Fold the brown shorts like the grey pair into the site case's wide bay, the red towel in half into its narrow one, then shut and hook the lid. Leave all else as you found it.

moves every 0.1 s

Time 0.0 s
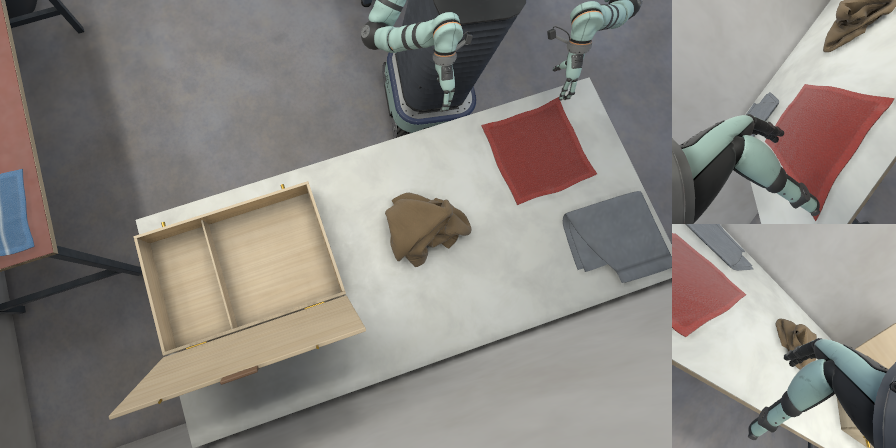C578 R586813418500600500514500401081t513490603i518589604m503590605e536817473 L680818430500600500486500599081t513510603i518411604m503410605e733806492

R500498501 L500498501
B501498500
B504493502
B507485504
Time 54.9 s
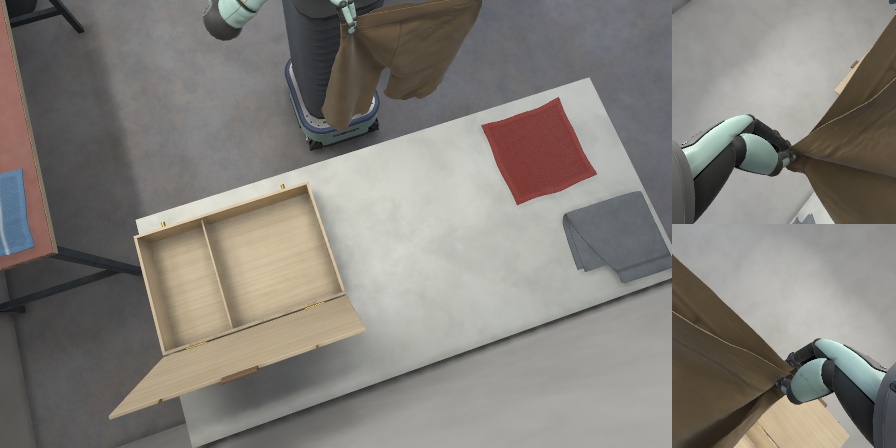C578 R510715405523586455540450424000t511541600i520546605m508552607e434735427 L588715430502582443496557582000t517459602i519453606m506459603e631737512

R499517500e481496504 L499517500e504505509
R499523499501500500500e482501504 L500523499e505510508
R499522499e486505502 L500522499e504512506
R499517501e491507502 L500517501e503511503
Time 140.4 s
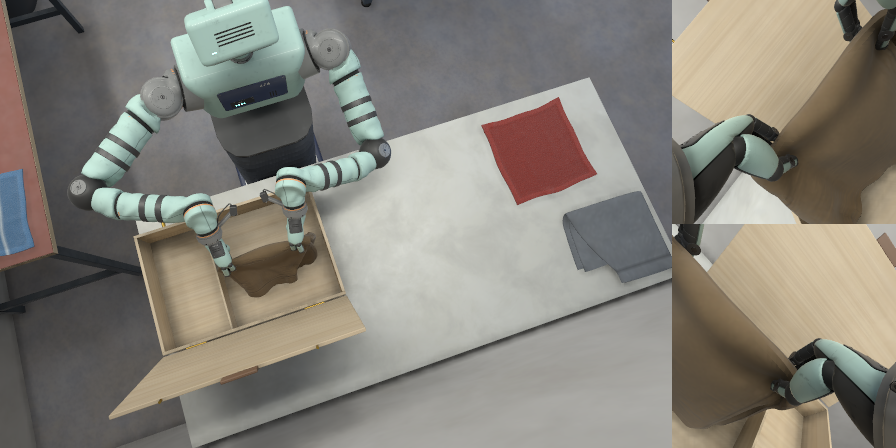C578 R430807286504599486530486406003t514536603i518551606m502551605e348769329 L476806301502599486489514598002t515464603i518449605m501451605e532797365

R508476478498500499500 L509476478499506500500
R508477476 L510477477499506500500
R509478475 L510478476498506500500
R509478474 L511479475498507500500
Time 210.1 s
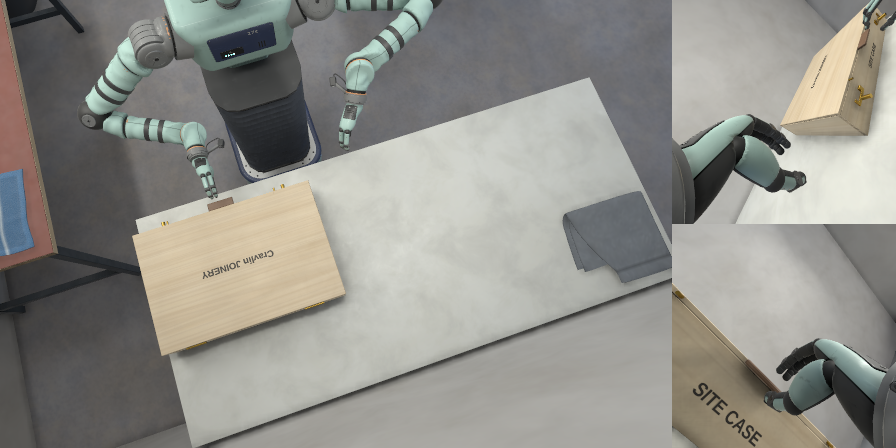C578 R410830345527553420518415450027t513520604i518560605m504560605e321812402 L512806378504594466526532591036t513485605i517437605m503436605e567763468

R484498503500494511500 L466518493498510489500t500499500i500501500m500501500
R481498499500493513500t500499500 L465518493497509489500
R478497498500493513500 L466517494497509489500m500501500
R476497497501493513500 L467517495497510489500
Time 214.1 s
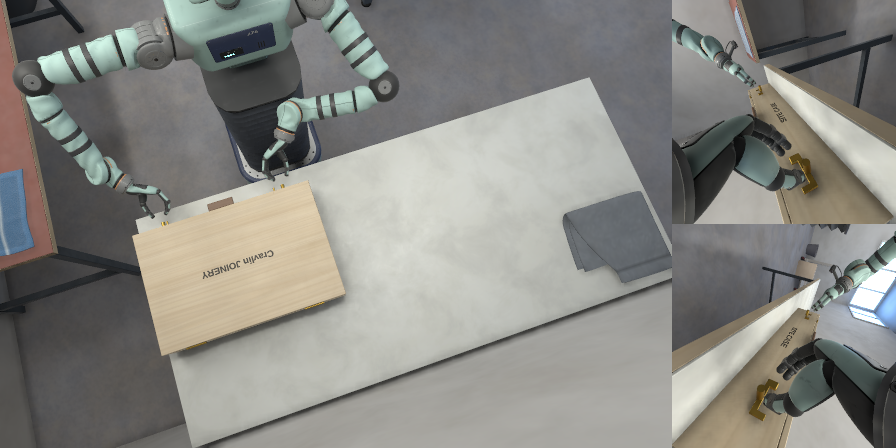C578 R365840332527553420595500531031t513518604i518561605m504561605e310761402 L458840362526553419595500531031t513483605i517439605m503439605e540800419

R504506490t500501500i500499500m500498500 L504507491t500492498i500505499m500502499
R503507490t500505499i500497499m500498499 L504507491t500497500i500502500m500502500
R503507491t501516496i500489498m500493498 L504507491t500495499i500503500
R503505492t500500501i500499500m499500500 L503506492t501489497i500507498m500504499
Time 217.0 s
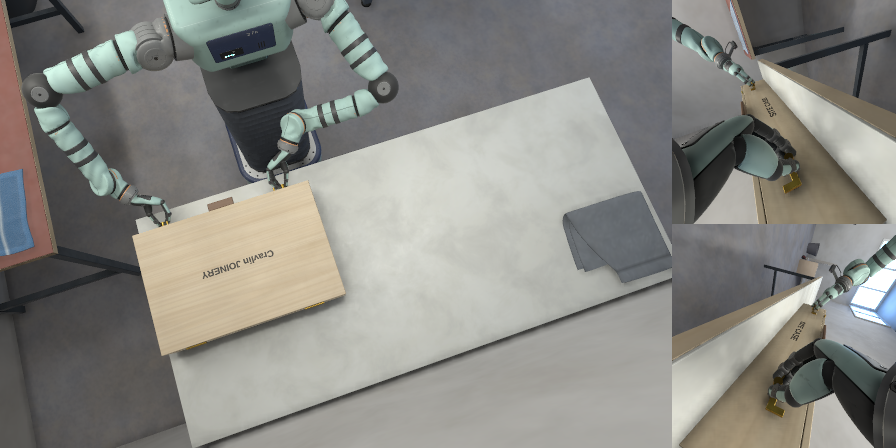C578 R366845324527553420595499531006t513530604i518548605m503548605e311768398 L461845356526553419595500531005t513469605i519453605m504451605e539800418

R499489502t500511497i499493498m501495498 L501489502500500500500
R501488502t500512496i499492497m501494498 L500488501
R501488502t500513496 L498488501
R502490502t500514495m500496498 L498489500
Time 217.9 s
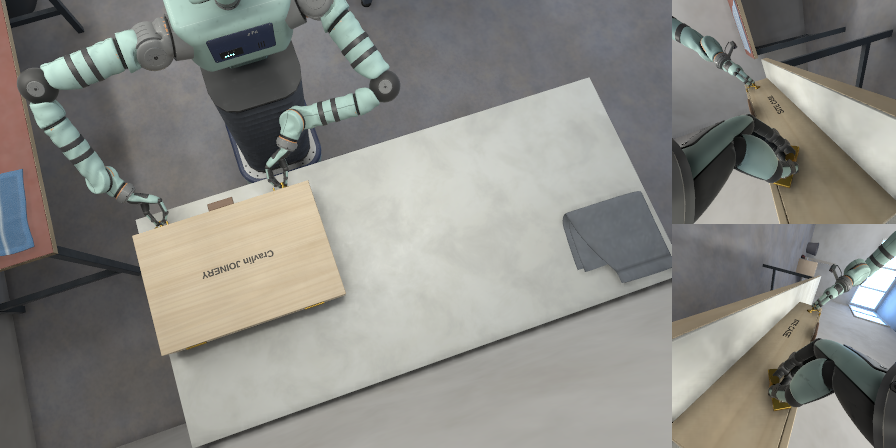C578 R366839324527553420595500531004t513530605i518549605m504544604e311764399 L461840356527553420595500531005t511470605i518452605m504452605e540797417

R502497503 L499496500t505484495
R503495503 L498495500
R504494503 L496493500
R505493503 L495492500t504483494m499500500
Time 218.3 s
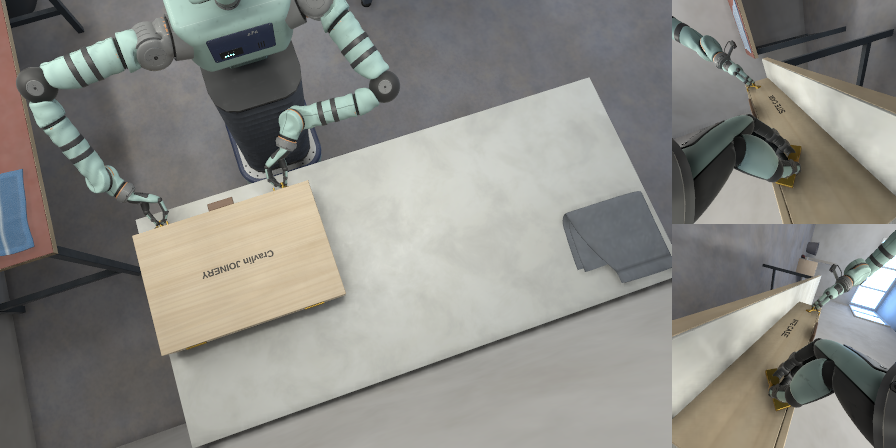C578 R367838325526553420595500531004t512530605i518548605m504544604e311763400 L460839355527553420595499531005t514472605i517452605m504455604e539796416

R506493504 L495493499m499500500
R507493504t503514495m500499499 L494493499i500507498
R507495503 L492494499
R508496503i500494498m500499500 L492495498
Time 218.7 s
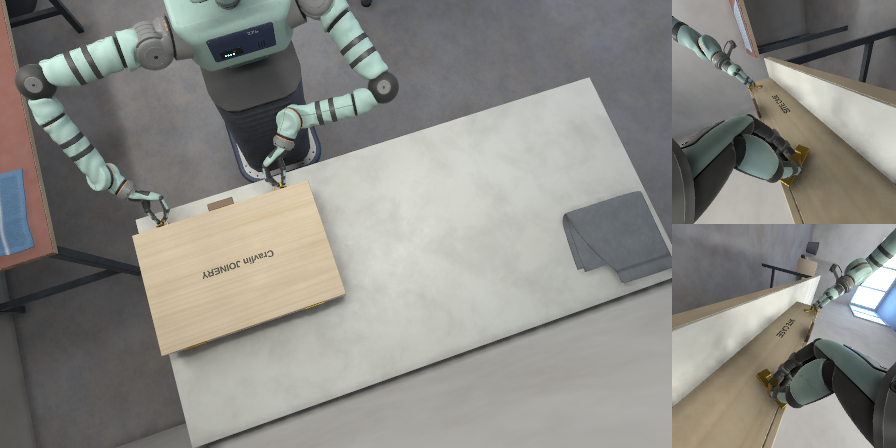C578 R368836325526553419595500531003t510529604i517547604m504543603e311761400 L459837355527553419595499531006t514473606i517454605m503455604e538795415

R507497503t505515495i500495498 L493497498i500505498
R505499502 L494498499
Rt507515495
R503501501
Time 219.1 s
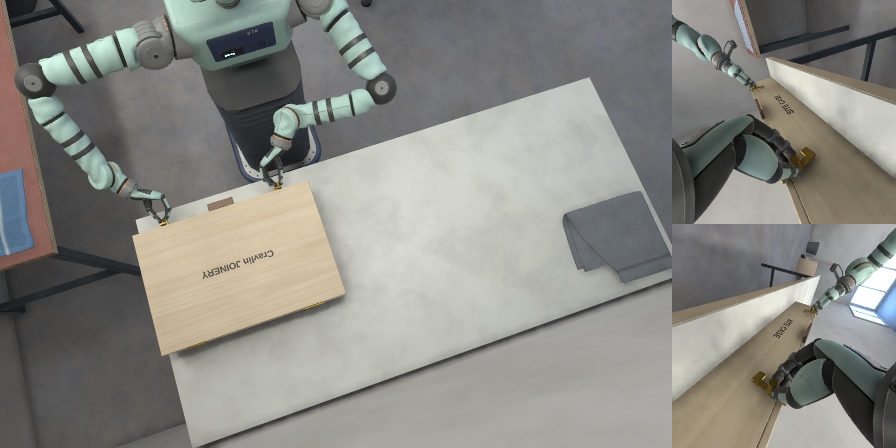C578 R370835326526553419595500531002t509530604i518546604m504543603e311761400 L457835355527553419595500532005t510473605i518455605m503455604e537795414

L498501499t508481494
Li499505498
Rt508515495
Lt509481494
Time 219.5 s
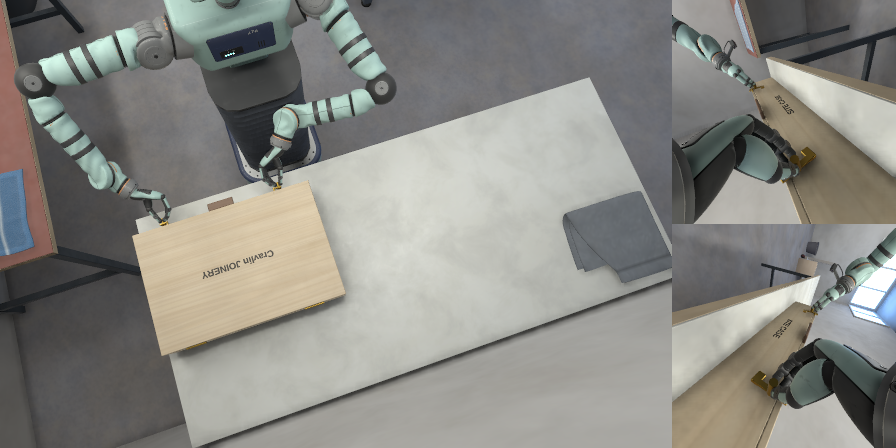C578 R370835326526553419595500531002t509530604i518546604m504543603e311761400 L457835355527552419595500531005t510472605i518455605m503455604e537795413

R503501502 L497501499
R505501502t509515495 L495501498
R505502502 L494502498
R505503502 L494502498t510480493
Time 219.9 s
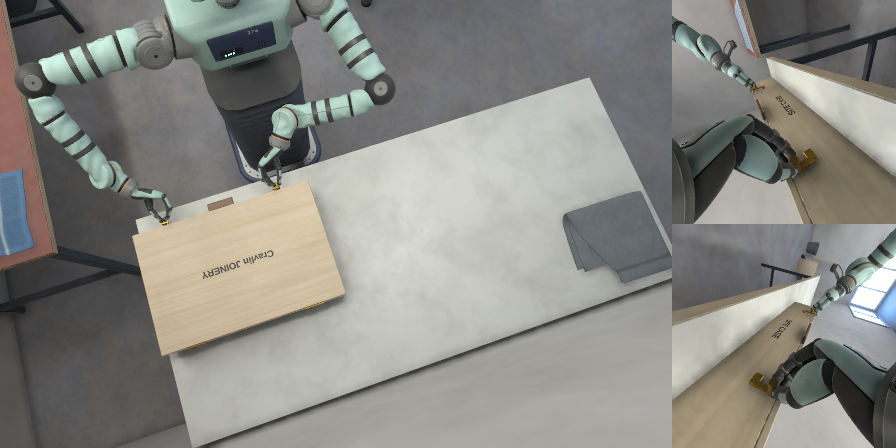C578 R371834326526553419595500531002t508530604i518546604m504542603e311761400 L456835354527552419595500531005t509472605i517455605m503455604e536795413

R504503501t510515495
Rt511515495
R503503501 L498503498t506482495i500506498
hold
Ri499497499 Lt506484496i500505498
Ri499498499 Lt503493499i500501499
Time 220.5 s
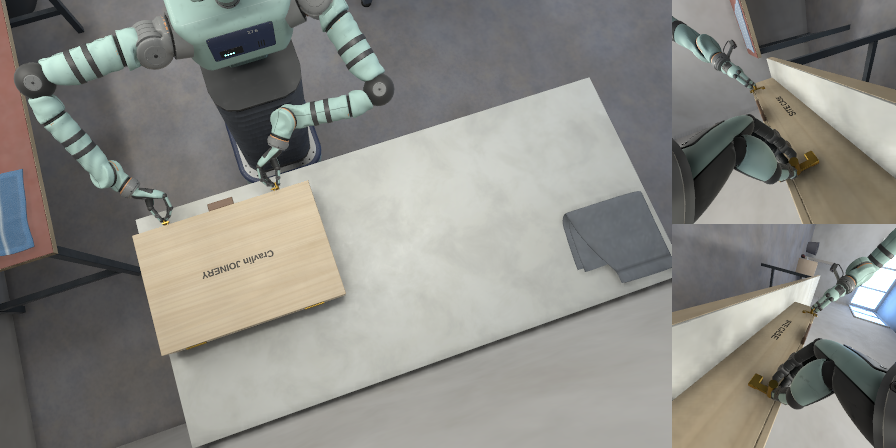C578 R372834327526553419595500531002t508529604i517545604m504542603e311761400 L455835354527552419595500532005t506473605i518457604m503455604e535796412

Rt510513496 Lt501499500i500499500
R502503500t504505499i500499500 L500502498t502500500i500498500m500499500
Rt500499500i501500500 L501502499t503498500i500499501m500501500
R502502501i501501500m500502500 L502501500i500499500m500499500
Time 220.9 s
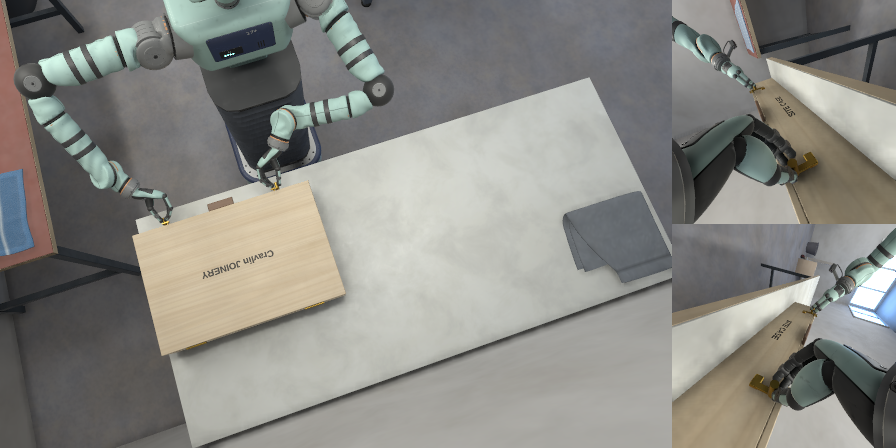C578 R372835327527553419595500531004t506527604i517546604m504542603e311761400 L455835354527553419595500531009t504476605i518455605m503455604e535796413

Ri501500500m500501500 Lt504498499i500498500m500498500
R500500501t502500500i500501500m500501500 L501499501t505503499i500492500m500492500
Rt503499500i500503500m500503500 Lt507504499i500490501m500491501
Rt505494500i500508501m500510501 Lt508503499m500492501
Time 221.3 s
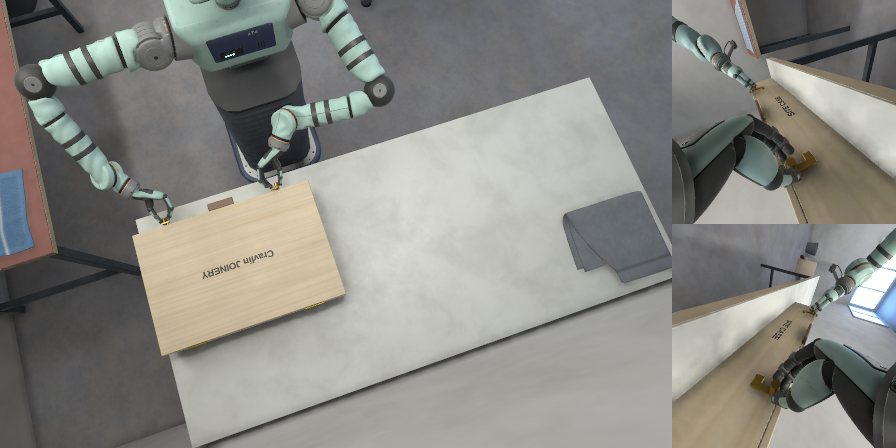C578 R372835326527553420595499531009t506525604i518548604m504545603e311761400 L455836354526553419595500531020t510479604i518447605m503447604e535796413

Rt507494500i500508501m500511501 Lt506500499
Rt508496500i500506501m500509501 Lt502499500i500498500m500498501
Rt503500500m500504501 L501498502t499500500i500497500m500497500
R500498502t501498500i500505500m500505501 L501498503t499502500i500496500m500496500
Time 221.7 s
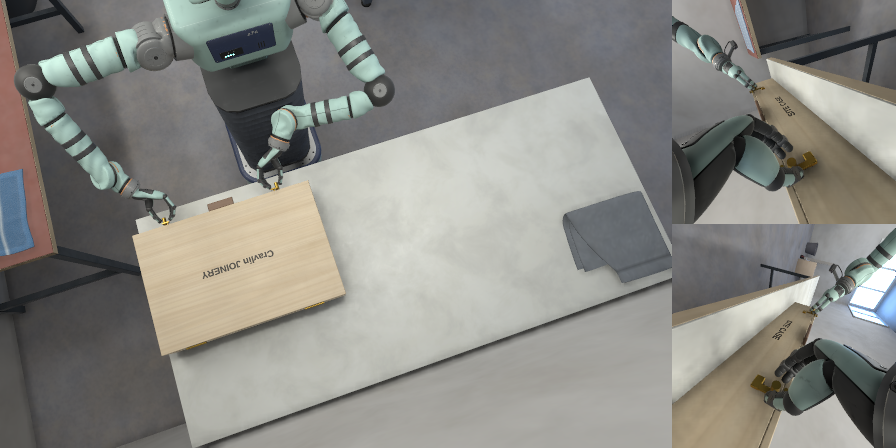C578 R372835326527553420595499531022t513521604i518555605m504556605e311761400 L455835354526553419595500531023t513479604i518443605m503443605e536796413

R500498503t499500500i500503500m500503500 L500498504t499502500
R499496507t499496500i500507500m500506500 L498497507t500504500i500495500m500495500
R497495512t500498500i500503500m500503500 L497495511t500502500i500497500m500498500e499499499
R496494515t500494500i500507500m500507500 L496495514t500506500i500494500m500495500
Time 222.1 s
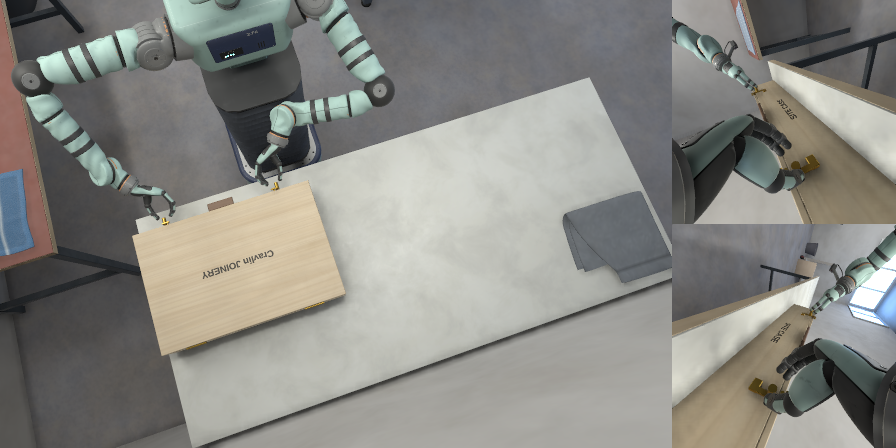C578 R370834330527553420595500531030t513518604i518561605m504561605e311759401 L454834357526553419595500531031t513482604i518438605m503439605e536796413

R496494515t500498500i500502500m500502500 L496495515t500503500i500498500m500498500
R496495515t500493500i500506500m500506500 L496495514t500507500i500494500m500494500
R497496514t500498500i500501500m500501500 L496496513t500502500i500498500m500498500
R497496512t500493500i500506500m500506500 L497497513t500506500i500494500m500493500
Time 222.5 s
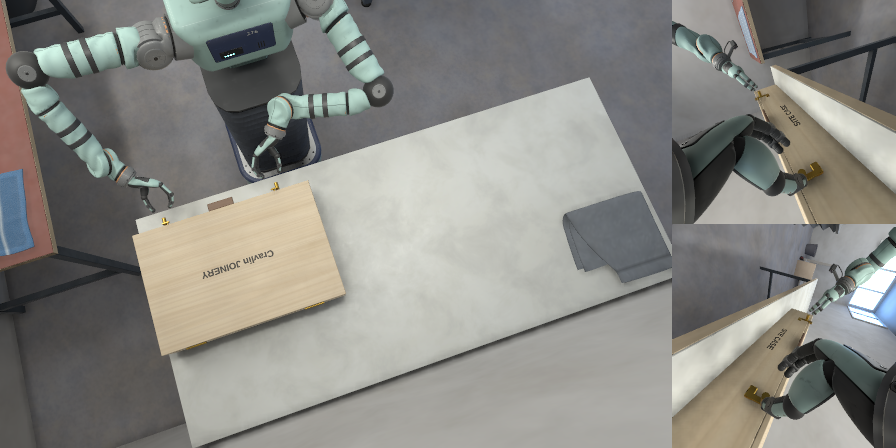C578 R369832335527553420595499531040t513513604i518566605m504566605e311753404 L452833363526553419595500531041t513488604i518434605m503434605e535798413

R497496512t500499500i500501500m500501500 L497496513t500501500i500499500m500498500
R497497513t500494500i500506500m500506500 L497496512t500506500i500494500m500494500
R497497513t500499500i500501500m500501500 L497497512t500501500i500499500m500499500
R497496512t500494500i500506500m500506500 L497497512t500506500i500494500m500494500
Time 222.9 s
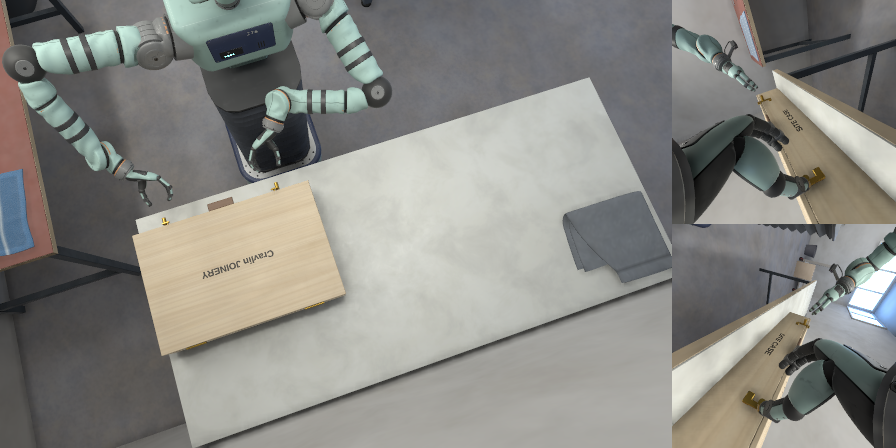C578 R367832340527553420595500531049t512509604i518570605m504570605e311749406 L451832367526553419595500531050t513492604i518429605m503429605e534800414

R497496512t500499500i500501500m500501500 L497497512t500501500i500499500m501500500e497503499
R497497512t500494500i500506500m500506500 L496497512t500506500i500494500m501495500e497503499
R496497512t500499500i500501500m500501500 L496497512t500501500i500499500m500499500e496505500
R497497512t500494500i500506500m500506500 L497498512t500506500i500495500m500494500e497506501
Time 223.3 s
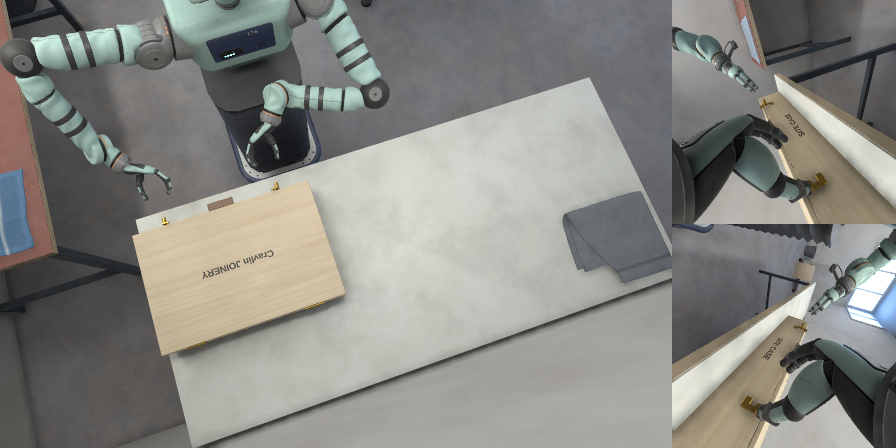C578 R366831345527553420595499531057t512505604i518574605m503574605e312745407 L449831372526553419595500531058t513496604i518425605m504425605e533802414

R497498512t500498500i500501500m500501500 L497498512t500502500i500499500m500499500e497506501
R498498511t500494500i500506500m500506500 L498498510t500506500i500495500m500495500
R498498508t500491500i500509500m500509500 L498498508t500509500i500492500m500492500
L499499505m500492500
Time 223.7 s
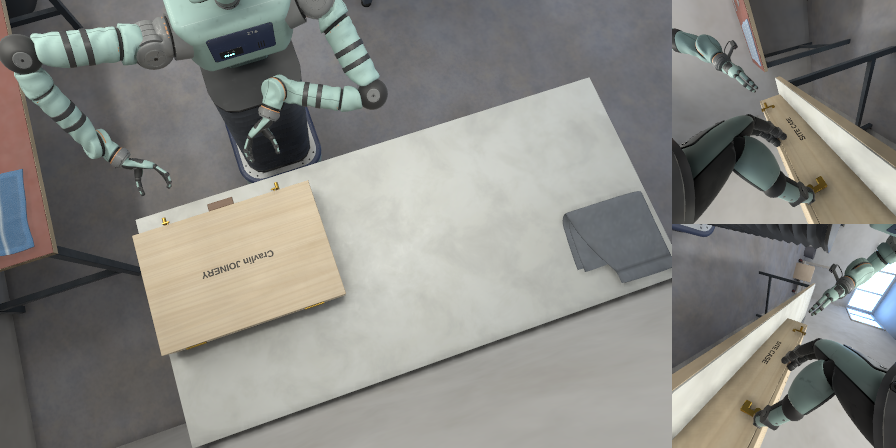C578 R364831349527553420595500531074t512496604i518583605m503582605e313743408 L448831377526553419595500531074t512504604i518417606m503418605e532805415

hold
R501499502
hold
hold
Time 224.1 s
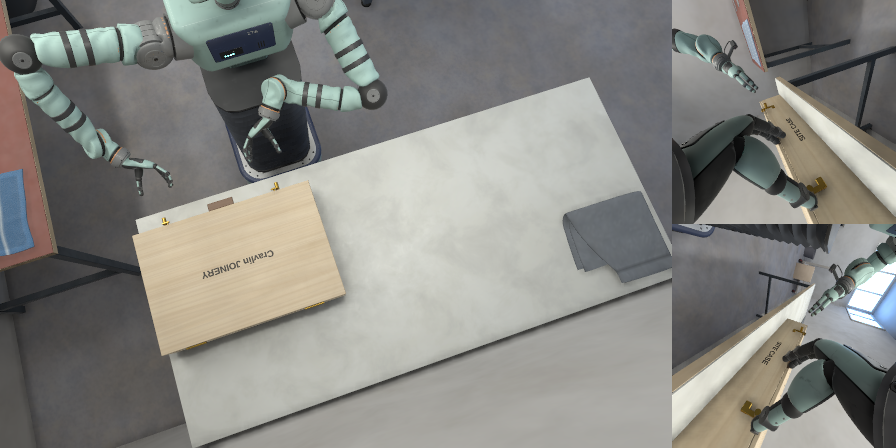C578 R364831349527553420595499531079t512494604i518586605m503585605e313743408 L448831377526553419595500531079t512507604i518415605m503415605e531805415

hold
hold
hold
hold
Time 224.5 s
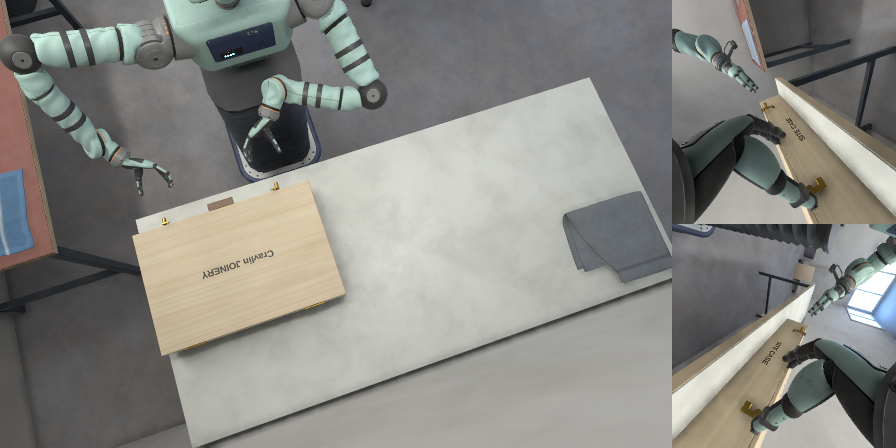C578 R364831349527553420595500531079t512494604i518586605m503585605e313743408 L448831377526553419595500531079t512507604i518415605m503415605e531805415

done
